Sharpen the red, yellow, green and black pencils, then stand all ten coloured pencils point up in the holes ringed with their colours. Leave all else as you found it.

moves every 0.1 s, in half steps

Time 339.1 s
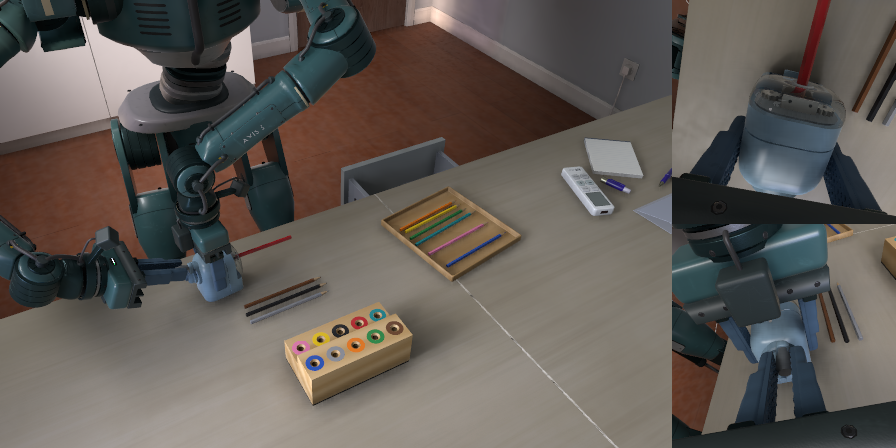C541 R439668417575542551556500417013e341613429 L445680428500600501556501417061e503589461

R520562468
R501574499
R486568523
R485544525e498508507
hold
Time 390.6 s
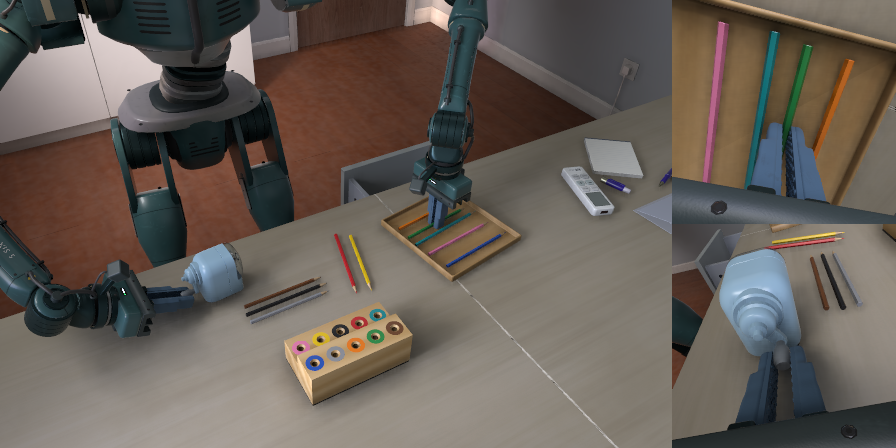C541 R438683417575542550555500417013e347621430 L549688471500600500440500580006e560588529

hold
L501490501
L500476500
L490470495499506501500
L479472492499516501500
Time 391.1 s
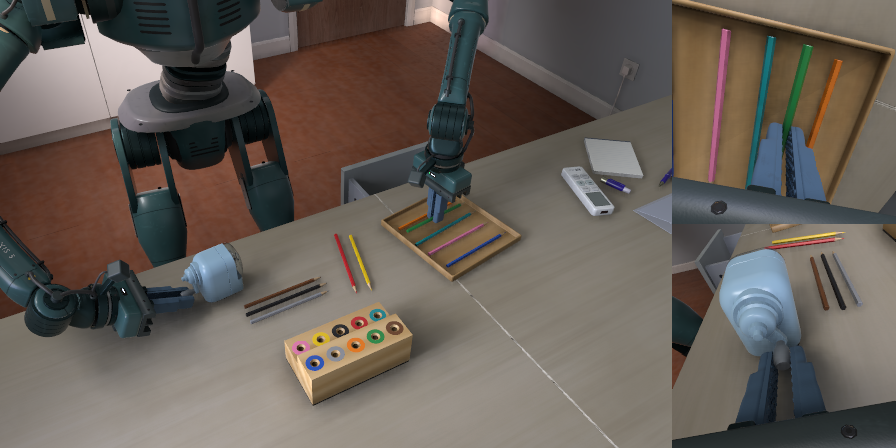C541 R438683417575542550555500417013e347621430 L548683470500600500443500582006e560586531

L472478490496526501500
L469482490496534501500
L469484490497536503500
L467484487497536503500
L467486487496536501500e501488489
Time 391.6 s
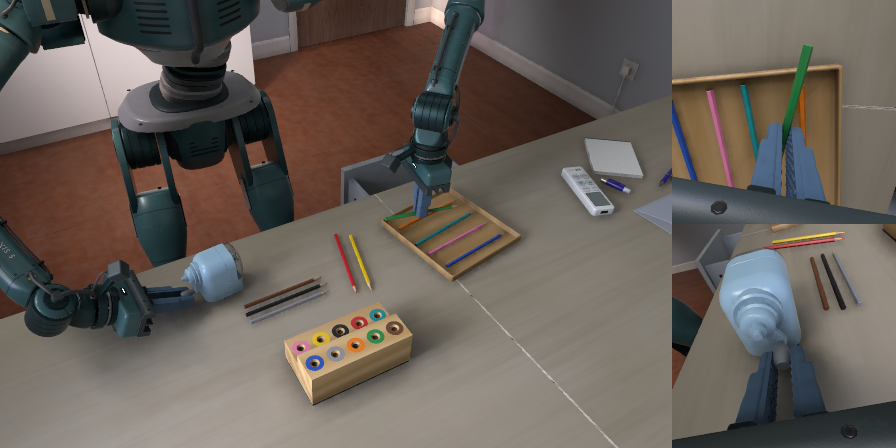C541 R438683417575542550556500417013e347621430 L539678467498600497472503596006e560585531

L467486487494536500500
L465486488496536501500
L465488488496536501500
L465488488494536500500
L465488488494536500500
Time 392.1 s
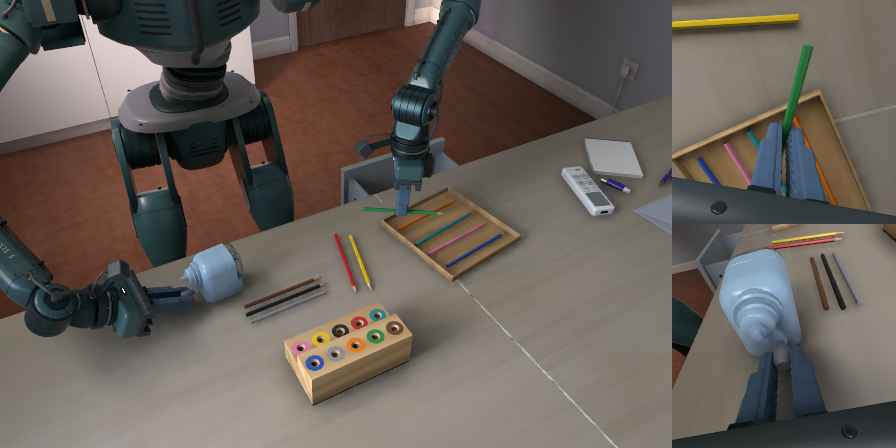C541 R438683417575542550555500417013e347622430 L529674464496600492507508599006e560583528

L467488487494536500500
L467490487494536500500
L465490488494536500500
L465490488493536498500
L465490488493536498500e497492479
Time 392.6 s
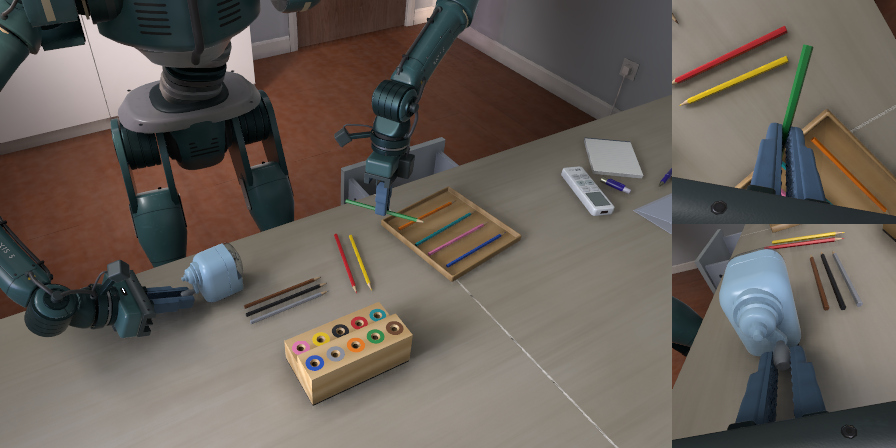C541 R438683417575542550555500417013e347622430 L520671461494599488541514590006e560583524

L465490488493534498500
L465488486493534498500
L467490487494536497500
L465490488494536497500
L465490488492536497500
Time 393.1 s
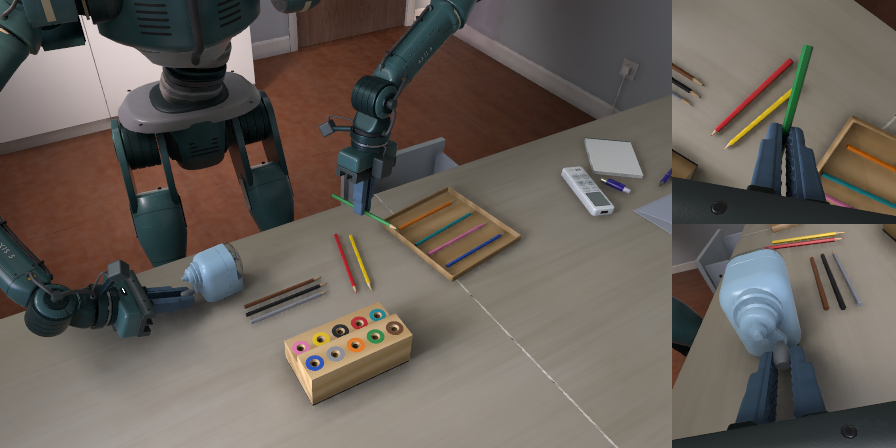C541 R438683417575542550555500417013e347622430 L510668457492598484570517570006e559581518

L464492487492536497500
L464492487493534495500e490490468
L465492488493534495500
L467492487493536495500
L465492488493536495500
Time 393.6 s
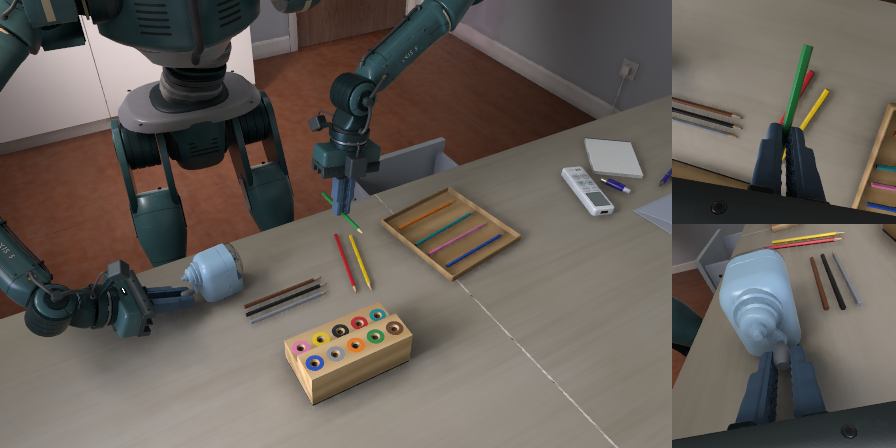C541 R438683417575542550555500417013e347622430 L500666454490597480590518541006e556580511

L464492487493534495500
L464492487490534495500
L464492487490536495500
L465494488492536494500
L464494487492534494500e482492465
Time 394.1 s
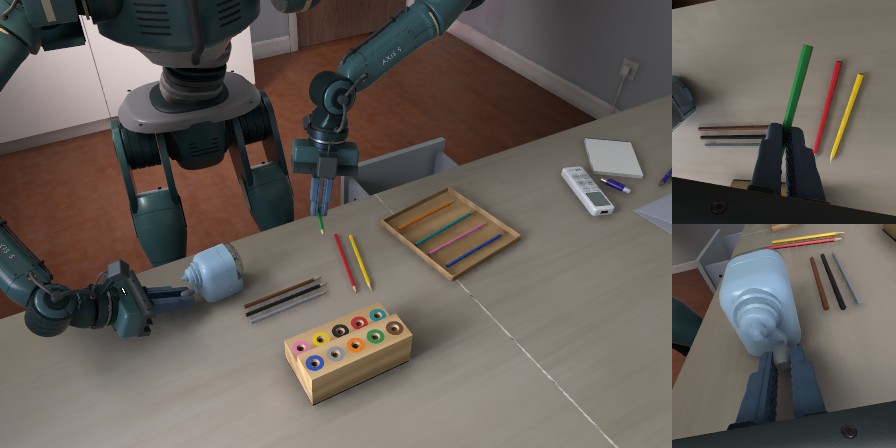C541 R438683417575542550555500417013e347622430 L490664451488596476599514507006e554579503

L464494487492534494500e483488467
L464494487490536492500
L465496488490536492500
L465498488490534492500
L465500486490532492500
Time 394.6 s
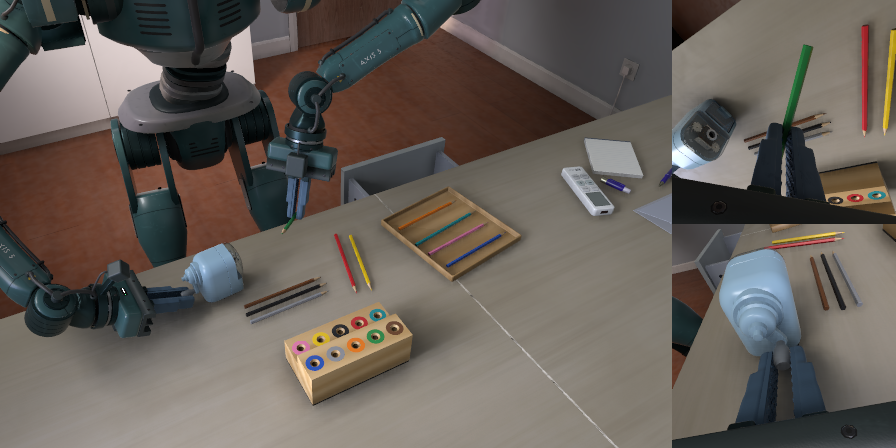C541 R438683417575542550555500417013e347622430 L480663447486595472596506473006e549577494

L467504487492532491500
L475506490493526493500
L483508494494520497500
L492506497
hold
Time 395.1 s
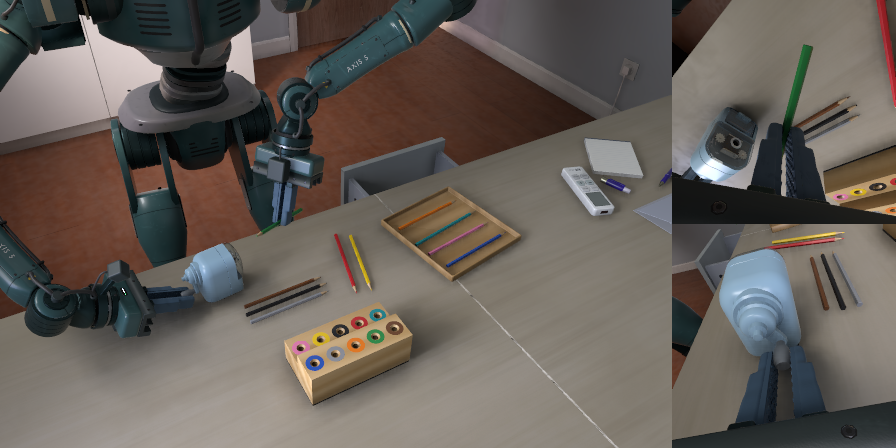C541 R438683417575542550555500417013e347622430 L475664445484594470589501455006e545578489

L500500500500500500500
hold
L501500501501502499500
L504504502505508493500
L506510503506516489500e482484481
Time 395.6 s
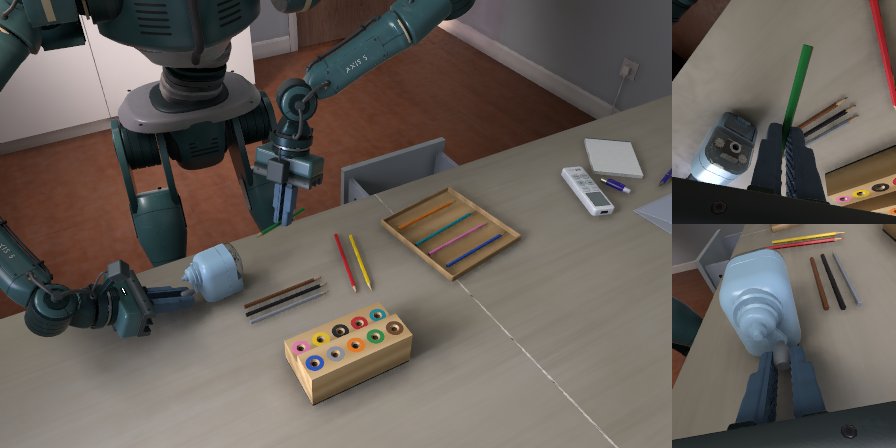C541 R438683417575542550555500417013e347622430 L476665445486595472587499451006e544577488

L505516506510522488500
L505520506513526485500
L506520503515530484500
L506522503516532485500
L503520503518530487500
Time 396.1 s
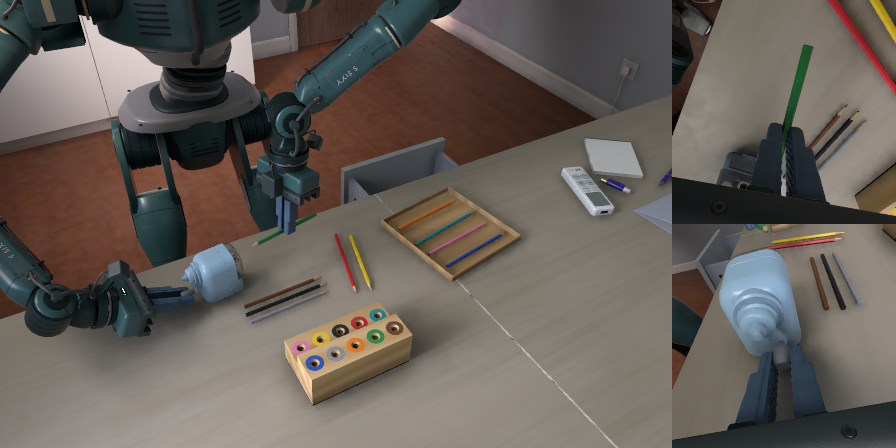C541 R438683417575542550555500417013e347622430 L477671447494599488570496429006e537574481

L500518503516530488500
L499516501515528489500
L496514498512522492500
L488510492507512496500
L481506488
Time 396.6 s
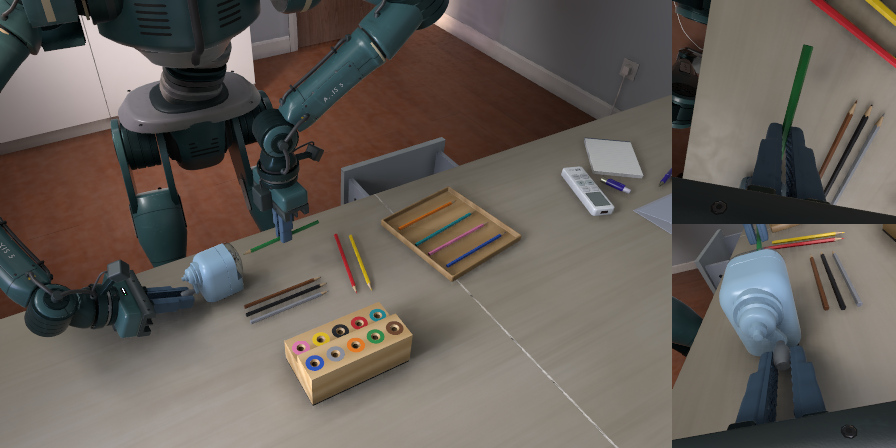C541 R438683417575542550555500417013e347622430 L475675446500600500555500416006e530576474

L478502485e477502483
L478500485
L474500483
L470500479
L467500479
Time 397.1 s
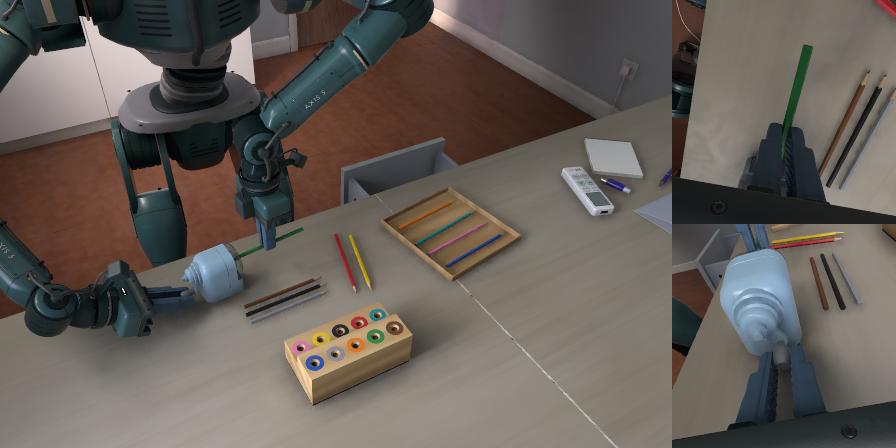C541 R438683417575542550555500417013e347622430 L468675441500600500555500416006e524577470

L468500480
L479500486
hold
L499500499
hold
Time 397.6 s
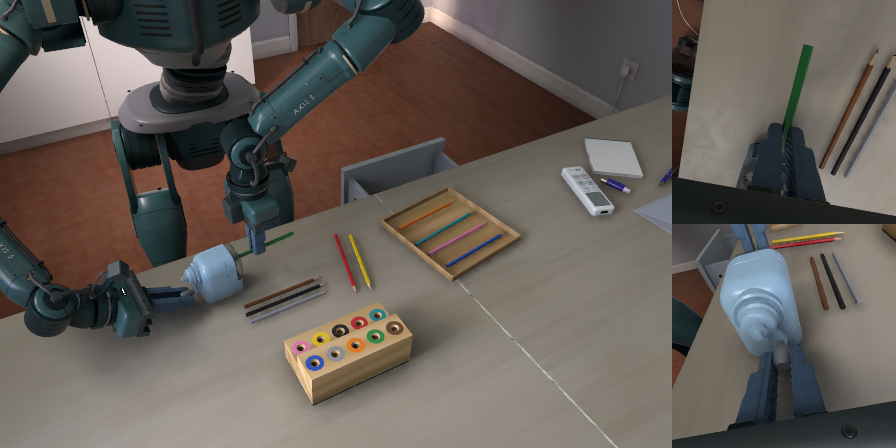C541 R438683416575542550555500417013e347622430 L464675439500600500555500417006e520579468

L500500500500500500540
L500500500500500500540
L500500500500500500540
L500500500500500500540
L500500500500500500540
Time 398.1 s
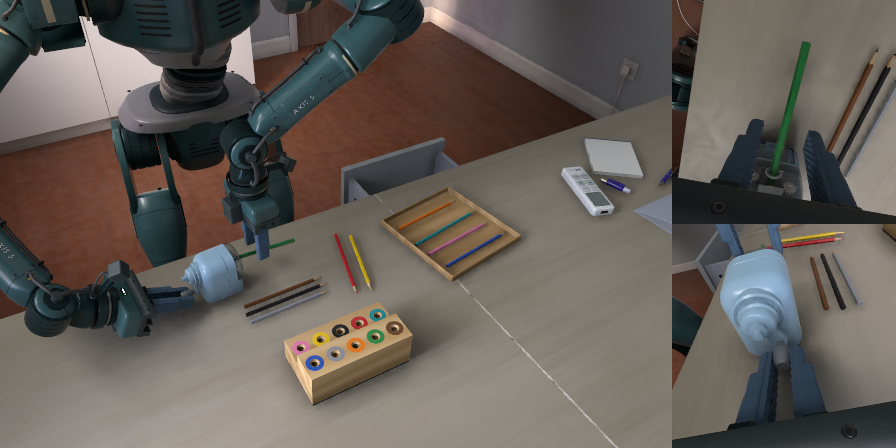C541 R438683417575542550555500417013e347622430 L464675439500600500555500416041e520579468

L500500500500500500537
hold
hold
hold
hold
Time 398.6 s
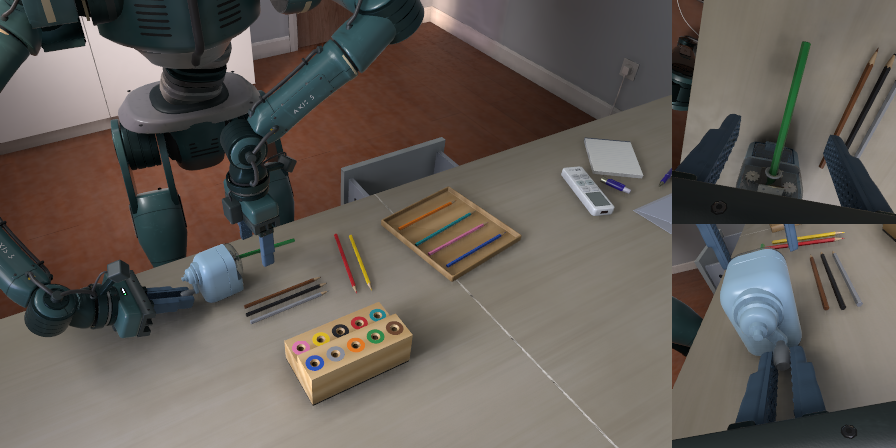C541 R438683417575542550555500417013e347622430 L464675439500600500555500416073e520579468

L496500498
L479504486
L459510473e454516477
L442518461e438522473
L433522453
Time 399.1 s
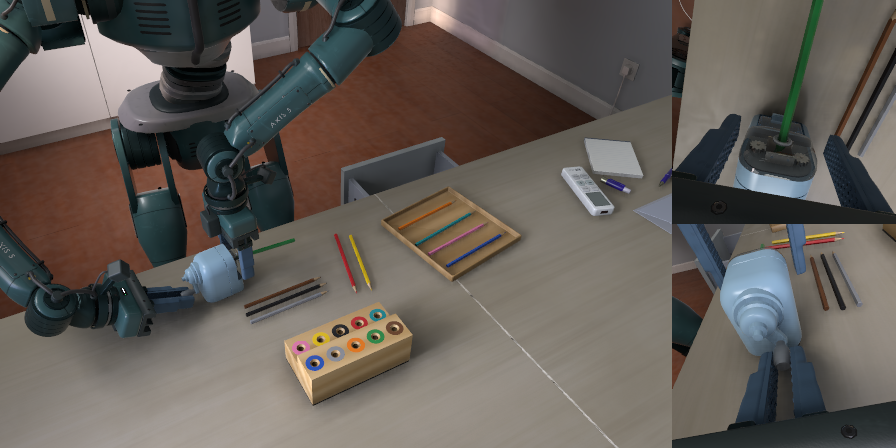C541 R438683417575542550555500417013e347622430 L454678432500600501555501417073e512582463

L441518462
L455510471499500499500
L475504485
L492500494
hold
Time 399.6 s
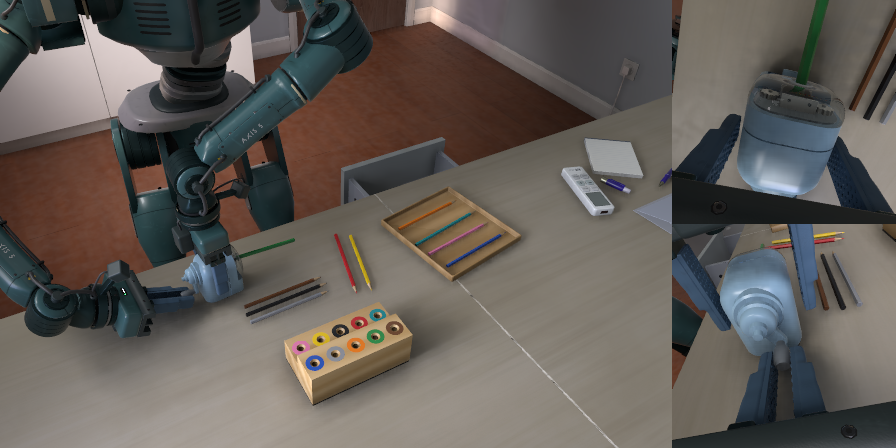C541 R438683417575542550555500417013e347622430 L446680427501600500555500417073e501587460

L500500500500500500471
L500500500
hold
hold
hold
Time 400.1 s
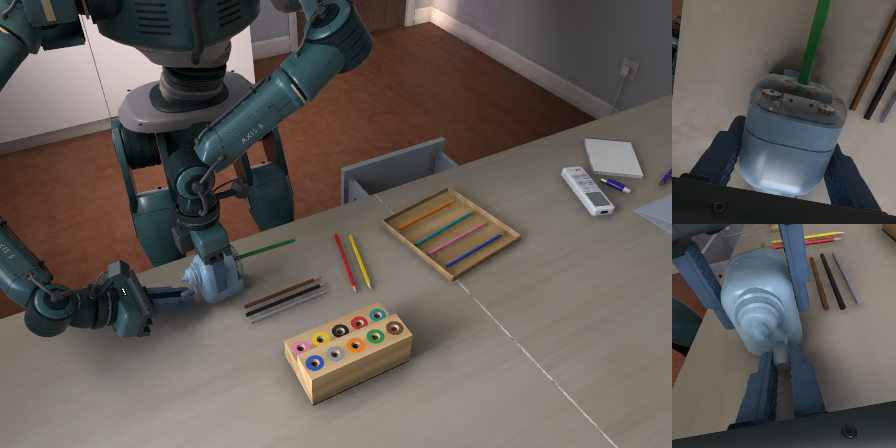C541 R438683417575542550555500417013e347622430 L446680427501600501555500417061e501587460

L503504500
R497500503 L503506500
R485500522 L501508499
R474496540
R473470541
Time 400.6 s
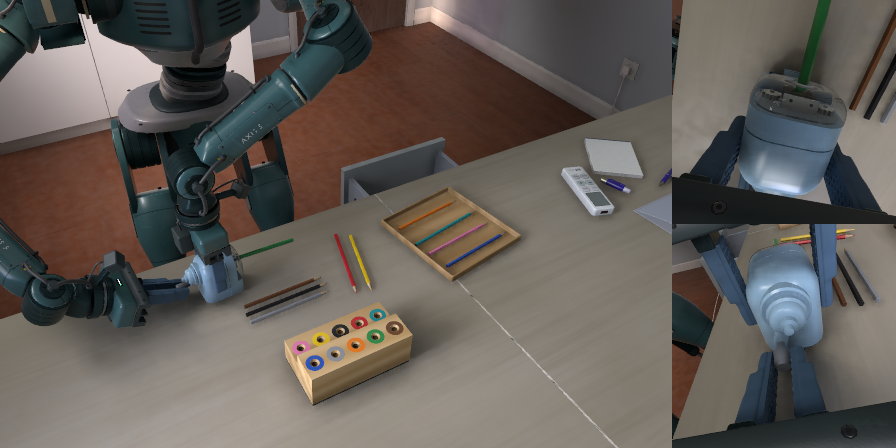C541 R435682422575543550555500417013e343621432 L446680427500600501555500416061e501587460

R480442529 L503508500
R497428503
R514432479
R527458459
R534488448501500499500 L503508500500500500500
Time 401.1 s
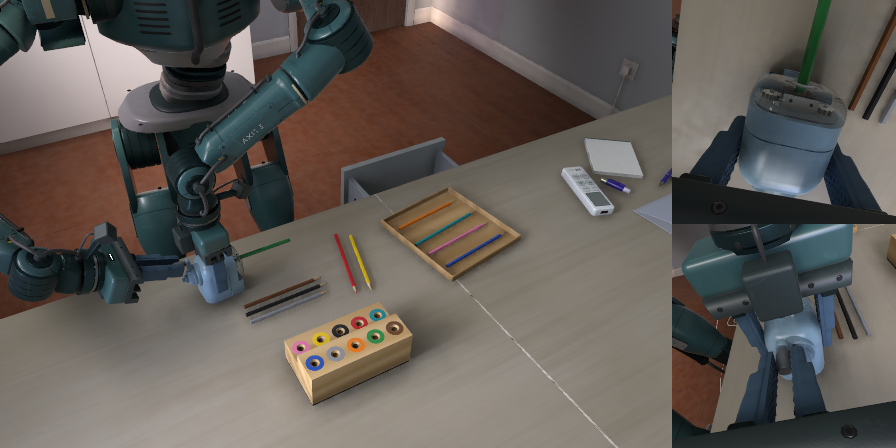C541 R437667419575542551556501417013e338614431 L446680426500600501555500417061e501587460

R531528450
R520564468e550530487
R501580499
R485576525
R471546548
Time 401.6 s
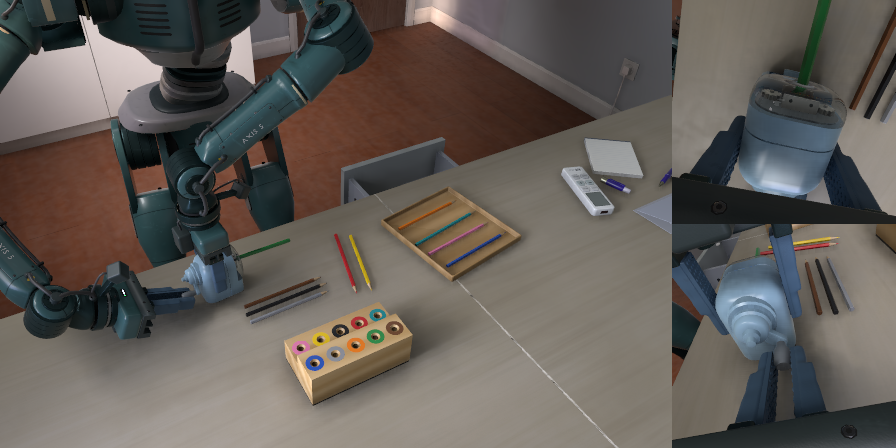C541 R438682416576541550555501416013e348621430 L446680427500600501554500416061e501588460

R465512556
R468472548
R479438530
R497426503
R514430479
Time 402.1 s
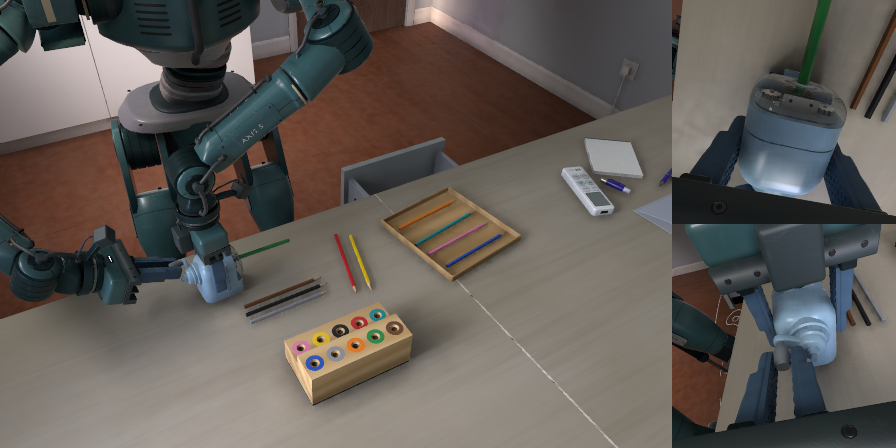C541 R434671423576543549554500416013e336615433 L445680427500600500554500416061e501588460

R526456460
R535486449
R532530452
R521564467
R502578496e531530501
